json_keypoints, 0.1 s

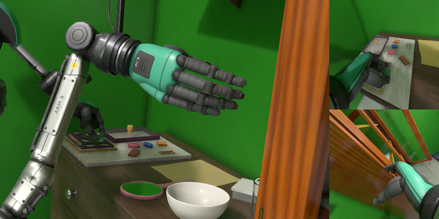R 486 -360 1190, 98 5 -18, 4 -100 -3, 96, tips 15 -12 123, 21 106 124, 4 106 125, -13 107 122, -28 104 102. L 361 482 847, 42 -25 -87, -51 -86 0, 15, tips 15 -26 124, 15 -68 125, 7 -43 69, -10 -41 61, -21 -40 55. Base. Camera 260 -1123 1312, 18 96 -22, 98 -16 10
{"right": {"points": [368.5, -366.1, 1212.2, 483.9, -302.4, 1191.9, 488.9, -418.3, 1188.6], "thumb": [14.9, -12.0, 123.1], "index": [21.1, 105.6, 124.2], "middle": [3.9, 106.3, 125.3], "ring": [-12.6, 106.7, 121.6], "little": [-28.1, 104.4, 102.2]}, "left": {"points": [311.2, 512.8, 951.8, 352.5, 467.2, 847.3, 370.5, 497.5, 847.1], "thumb": [15.4, -25.6, 123.9], "index": [15.3, -68.3, 125.1], "middle": [6.6, -43.3, 68.9], "ring": [-9.6, -41.2, 60.9], "little": [-21.2, -40.1, 55.0]}, "base": [0.0, 0.0, 0.000]}

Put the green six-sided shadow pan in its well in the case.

{"right": {"points": [368.8, -366.0, 1211.9, 484.1, -302.4, 1191.6, 489.2, -418.2, 1188.3]}, "left": {"points": [301.7, 527.0, 949.1, 355.2, 494.2, 846.2, 362.8, 513.5, 846.2], "thumb": [15.9, -29.5, 123.1], "index": [16.1, -63.9, 124.4], "middle": [6.6, -43.3, 68.8], "ring": [-10.5, -40.5, 61.3], "little": [-20.9, -40.1, 54.9]}, "base": [0.0, -0.1, 0.000]}
